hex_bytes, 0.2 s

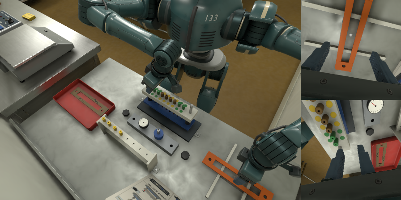R -25 517 434, -26 94 21, -63 0 -78, 27. L 272 628 151, -2 100 0, -63 -1 -77, 79. Base. Camera 730, -5 81 59, 100 6 0

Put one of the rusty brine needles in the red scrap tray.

9D472573980176E800C22800800800800800800488800800800
